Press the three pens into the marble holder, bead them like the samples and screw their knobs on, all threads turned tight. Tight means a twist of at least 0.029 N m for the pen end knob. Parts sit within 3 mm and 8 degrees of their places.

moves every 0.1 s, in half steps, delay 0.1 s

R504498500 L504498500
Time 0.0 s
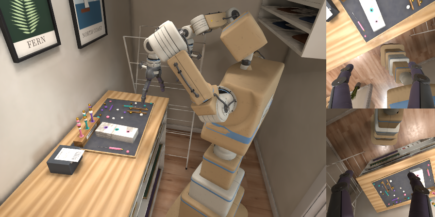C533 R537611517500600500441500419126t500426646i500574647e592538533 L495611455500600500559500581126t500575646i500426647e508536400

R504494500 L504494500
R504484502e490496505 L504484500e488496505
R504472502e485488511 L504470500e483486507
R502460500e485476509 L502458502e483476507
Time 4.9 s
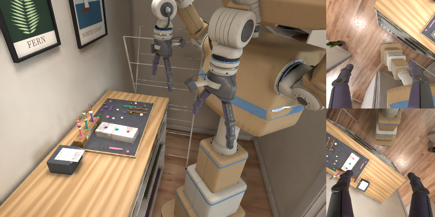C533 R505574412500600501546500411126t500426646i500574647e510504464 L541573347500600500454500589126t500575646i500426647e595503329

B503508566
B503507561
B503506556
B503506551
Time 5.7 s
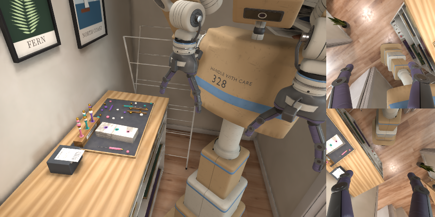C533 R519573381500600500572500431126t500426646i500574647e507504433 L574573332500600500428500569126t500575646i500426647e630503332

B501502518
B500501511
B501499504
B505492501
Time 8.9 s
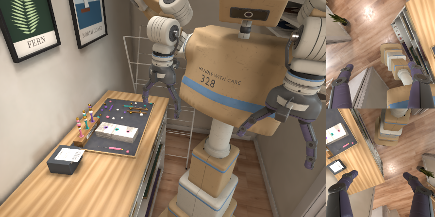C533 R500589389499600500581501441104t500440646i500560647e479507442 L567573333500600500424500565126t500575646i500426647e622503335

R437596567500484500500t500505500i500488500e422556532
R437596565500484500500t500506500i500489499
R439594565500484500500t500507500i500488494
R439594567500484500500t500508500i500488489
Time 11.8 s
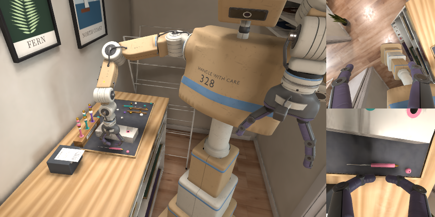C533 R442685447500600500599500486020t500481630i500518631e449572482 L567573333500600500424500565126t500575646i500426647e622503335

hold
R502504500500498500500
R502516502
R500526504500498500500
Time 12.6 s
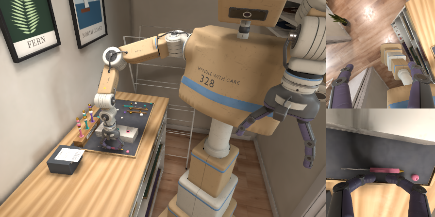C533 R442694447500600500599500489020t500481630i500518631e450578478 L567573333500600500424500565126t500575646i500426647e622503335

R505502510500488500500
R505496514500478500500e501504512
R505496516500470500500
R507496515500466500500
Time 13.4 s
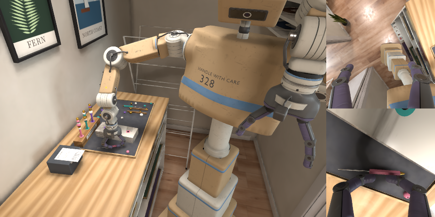C533 R443694453501600500595499531020t500481630i500518630e451578483 L567573333500600500424500565126t500575646i500426647e622503335

R501498514500470502500
R503498508500478500500
R502496504
R502496502500498500500
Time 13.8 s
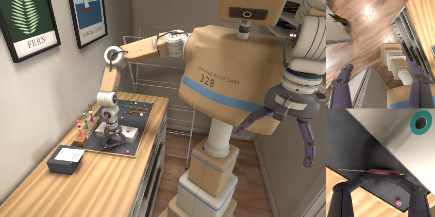C533 R442695455500600500589500546020t500481630i500518630e451578484 L567573333500600500424500565126t500575646i500426647e622503335

hold
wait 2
R502484500500504502500
R502474500502510502500
R500466502506530502500
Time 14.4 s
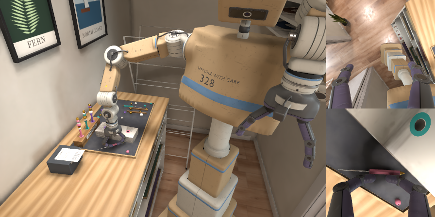C533 R442693455499600500589500545020t500481630i500518630e450576485 L567573333500600500424500565126t500575646i500426647e622503335

R498466502510552503500
R496470500516572503500
R494476500520586500500
R492480503520592498500
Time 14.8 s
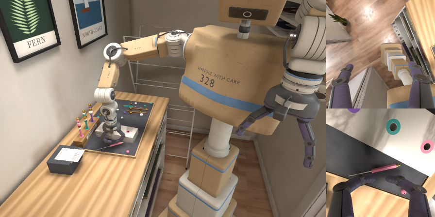C533 R441687455500600510600500502020t500481630i500518630e450575482 L567573333500600500424500565126t500575646i500426647e622503335

R492482503520592494500
R492482505519594490500
R494484504517590489500
R494492504513580489500
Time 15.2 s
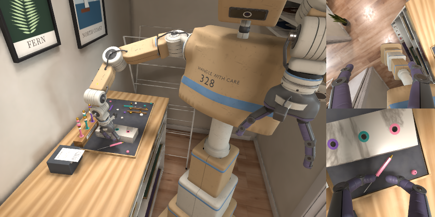C533 R439683457516597519577499437020t500481630i500518630e451579474 L567573333500600500424500565126t500575646i500426647e622503335

R496500504509564489500
R498506502506538494500
R500508502502518498500
R502504502
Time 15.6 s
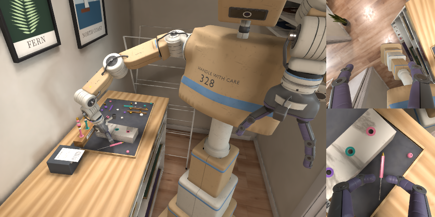C533 R438684457530594515546500411020t500481630i500518630e453584468 L567573333500600500424500565126t500575646i500426647e622503335

R504500502500500500500
hold
hold
hold
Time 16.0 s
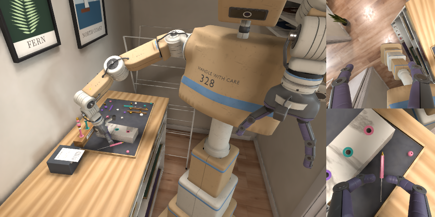C533 R438685457531594515544500410020t500481630i500518630e453584467 L567573333500600500424500565126t500575646i500426647e622503335

hold
hold
R506496504
hold
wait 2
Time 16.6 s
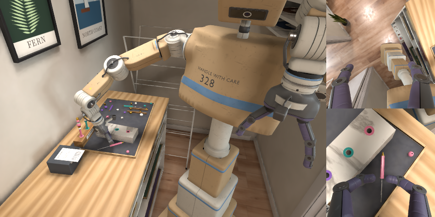C533 R438685457531594515544500410020t500481630i500518630e453584467 L567573333500600500424500565126t500575646i500426647e622503335

R508510499
R510524499500498500500
R512532499
R510534499e525534464
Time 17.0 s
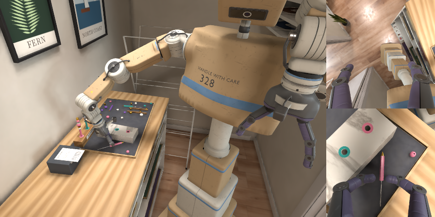C533 R439690457531594515545499411020t500481630i500518630e456588463 L567573333500600500424500565126t500575646i500426647e622503335

R508528501e524530468
R504516500
hold
R504498502
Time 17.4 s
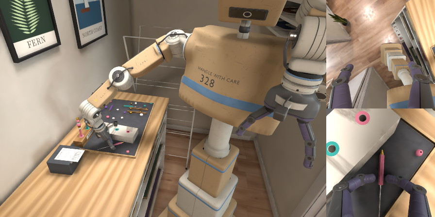C533 R440695457531594515545500411020t500481630i500518630e460593459 L567573333500600500424500565126t500575646i500426647e622503335

hold
hold
R504498502
hold
R506498500
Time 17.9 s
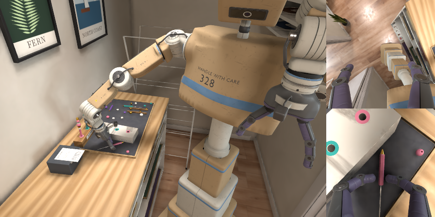C533 R440695457531594515545500411020t500481630i500518630e460593458 L567573333500600500424500565126t500575646i500426647e622503335

hold
R506498502500498500500
Rt500500501
Rt500506501i500496501
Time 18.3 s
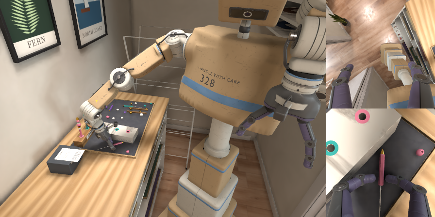C533 R440695457530594515546500411020t500481629i500518630e460594458 L567573333500600500424500565126t500575646i500426647e622503335

hold
Rt500504500i500495500
Rt500503500i500495500
Ri500495500
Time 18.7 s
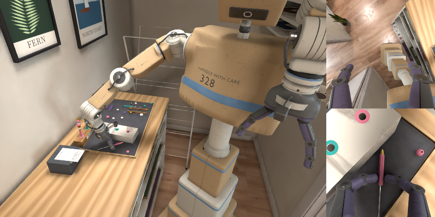C533 R440695457530594515546500411012t500486630i500515630e460594458 L567573333500600500424500565126t500575646i500426647e622503335

Rt500503500i500495500
Rt500503500i500495500
Rt500499500i500499500
Rt500500499i500497498
hold
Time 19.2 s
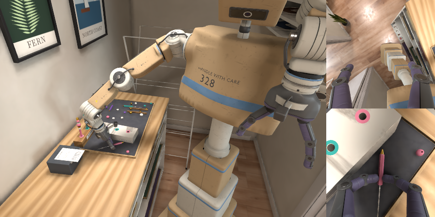C533 R440696457530594515546500411007t500487629i500511630e460594458 L567573333500600500424500565126t500575646i500426647e622503335

R504496502t500502500i500497499
R504490504t500502500
R506482504
R510470501500498502500i500497499
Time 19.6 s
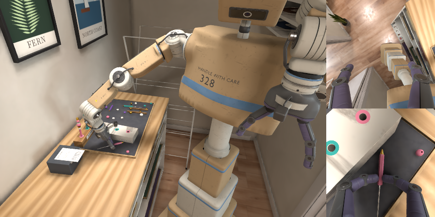C533 R440694457530594515546500411006t500488630i500510630e459592460 L567573333500600500424500565126t500575646i500426647e622503335

R514462497498494504500
R521460488493484509500
R528464480489474515500e480472580
R534466475485466519500t500502499e492484571
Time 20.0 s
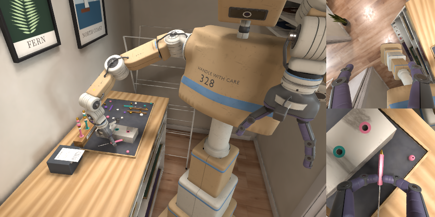C533 R443687454521597514556500417006t500488630i500510630e452584476 L567573333500600500424500565126t500575646i500426647e622503335

R544466468478454524500e500488574
R553462460470444528500
R560454469462434529500
R563446487456430526500
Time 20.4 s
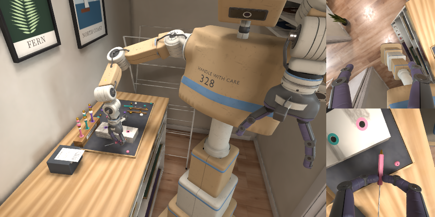C533 R452679447498600497584500446006t500488630i500510630e453579494 L567573333500600500424500565126t500575646i500426647e622503335

R565438511449428518500
R560436527447426510500
R546444545444426504500
R527458558442426501500
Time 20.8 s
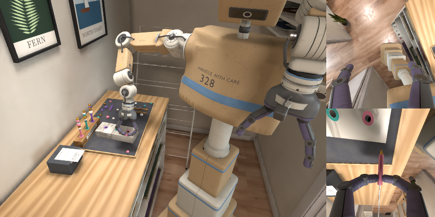C533 R464667451500591459600499498006t500488630i500510630e462563520 L567573334500600500424500565126t500575646i500426647e622503335

R507476570443428494500
R496494581449430488500
R492506573461446487500
R492516555473464488500
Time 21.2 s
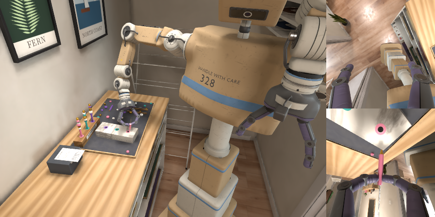C533 R464665466532571437589500545006t500488630i500510630e464561524 L567573333500600500424500565126t500575646i500426647e621503335

R497518532487480491500
R501512514496492496500
R504506506
hold
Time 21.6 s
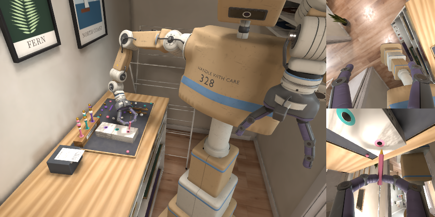C533 R463668471541565436584500554006t500488630i500510630e463566521 L567573333500600500424500565126t500575646i500426647e622503335

R502498500
hold
hold
hold
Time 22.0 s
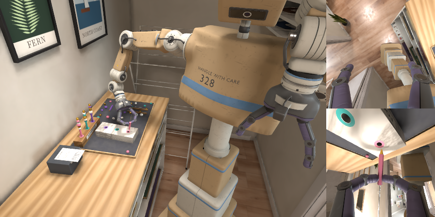C533 R463668471541565436585500553006t500488630i500510630e463567521 L567573333500600500424500565126t500575646i500426647e621503335

hold
R502498498
hold
hold
R502504504
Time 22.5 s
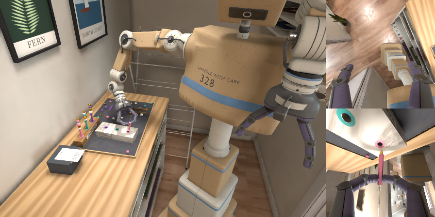C533 R463668470540565436585500553006t500488630i500510630e462567521 L567573333500600500424500565126t500575646i500426647e621503335

R501512508
R499516508
R498514506
R500514506
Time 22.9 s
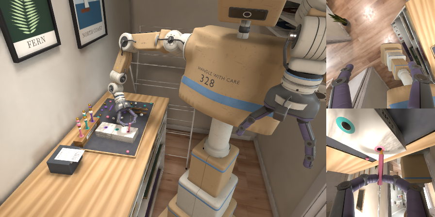C533 R462672472541565436584500554006t500488630i500510630e462570519 L567573333500600500424500565126t500575646i500426647e621503335

R500510506
R504506500
R508504493
R507504491
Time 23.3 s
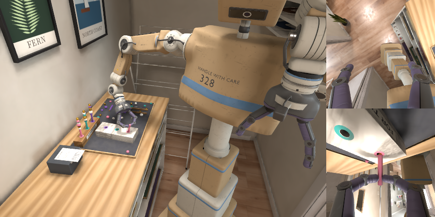C533 R463674471541565436585500553005t500488630i500510630e462572518 L567573333500600500424500565126t500575646i500426647e622503335

R508502493
R504500498
R500500502
R498498506
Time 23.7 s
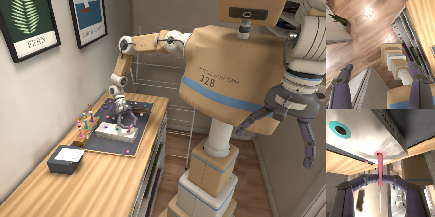C533 R463675471541565436585500553005t500488630i500510630e462573518 L567573333500600500424500565126t500575646i500426647e621503335

R498498506
R499498508
R497496510
R495496512
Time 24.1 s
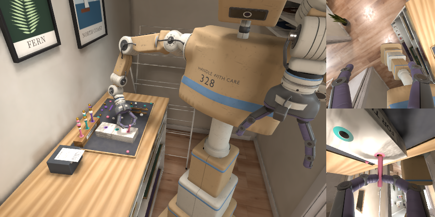C533 R462674472540565436585500553005t500488630i500510630e462573518 L567573333500600500424500565126t500575646i500426647e621503335

R495498514
R497502512
R497504510
R498502506
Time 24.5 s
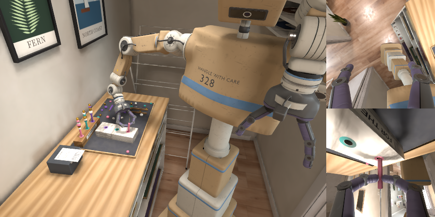C533 R460675475540565436585500553005t500488630i500510630e462574518 L567573333500600500424500565126t500575646i500426647e621503335

hold
hold
R504494500
R504490498502500502500
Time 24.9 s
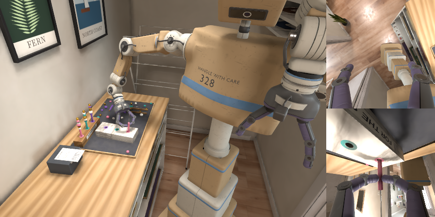C533 R460675475540565436585500553005t500488630i500510630e462574518 L567573333500600500424500565126t500575646i500426647e621503335

R504492494513502509500
R509496489527502518500
R513498489534500521500
R511498489534498521500
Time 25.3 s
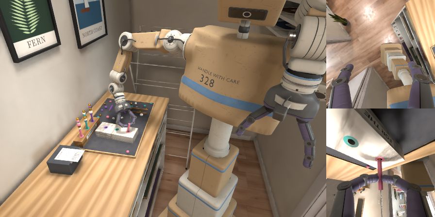C533 R461675474532579448585500552005t500488630i500510630e462566521 L567573333500600500424500565126t500575646i500426647e622503335

R506502498521498512500
R502508502
R502508498
R506504496
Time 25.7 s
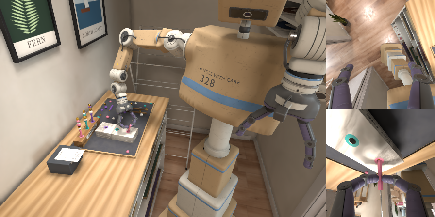C533 R461677473528585456585500553004t500488629i500510630e462565521 L567573333500600500424500565126t500575646i500426647e621503335

R508500493
R508500493
R506500498t500502499
R504500502
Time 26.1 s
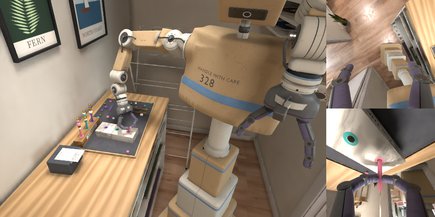C533 R462678472528585456585500553005t500488630i500509630e462566520 L567573333500600500424500565126t500575646i500426647e622503335

R502500506i500499500
R500500506
R499498508
R499496508
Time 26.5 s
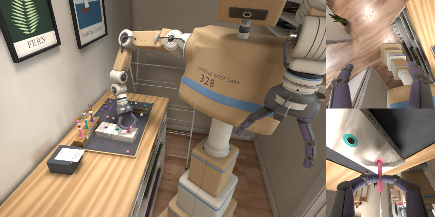C533 R461678473528585456585500553004t500488630i500509630e462566520 L567573333500600500424500565126t500575646i500426647e622503335

R497496508
R497498508
R497502510
R499506508
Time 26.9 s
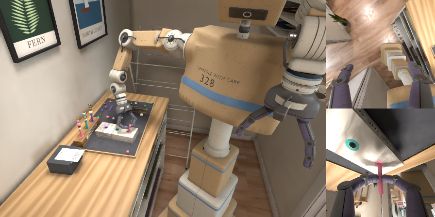C533 R460678475528585456585500553004t500489629i500510631e462566520 L567573333500600500424500565126t500575646i500426647e621503335

R500504506
Ri500497499
hold
hold
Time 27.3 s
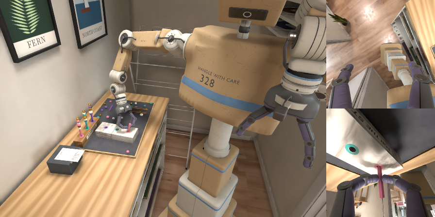C533 R460679476528585456585500553004t500489629i500510631e462566520 L567573333500600500424500565126t500575646i500426647e621503335

R502492498
R502490498502500502500
R504492496515500509500
R505496490527500518500
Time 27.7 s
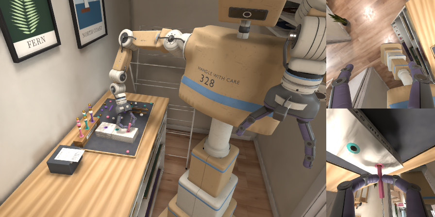C533 R460678475525588460585500553004t500489629i500509631e462565521 L567573333500600500424500565126t500575646i500426647e621503335

R505498488534500521500
R505500490534500521500
R502502496521500514500
R500506502
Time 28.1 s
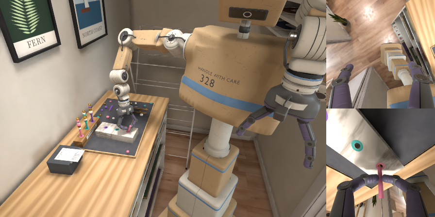C533 R460679474512597480585500553004t500489629i500509631e461565519 L567573333500600500424500565126t500575646i500426647e621503335

R502508500
R506504498
R506502496
R506500496
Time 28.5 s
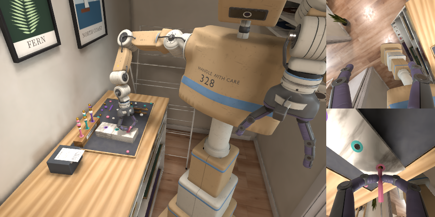C533 R460681474512597480585500553004t500489629i500509631e461567518 L567573333500600500424500565126t500575646i500426647e621503335

R504500498
R502500502
R500500504
R500500504t500502500i500496498
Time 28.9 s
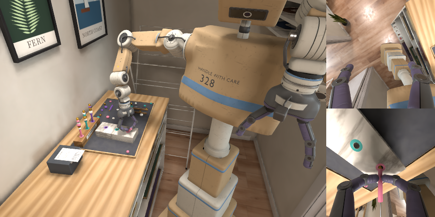C533 R460681474512597481585500553004t500489629i500509631e461567518 L567573333500600500424500565126t500575646i500426647e621503335

R500498504
R498498504
R498498506
R498498506
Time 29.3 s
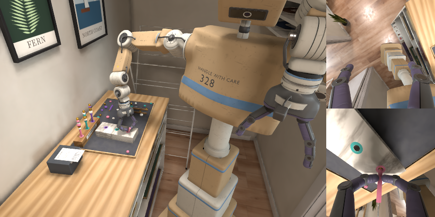C533 R459681475512597480585500553004t500489630i500509631e461567518 L567573333500600500424500565126t500575646i500426647e621503335

R500502506
R500504506
hold
R502502502
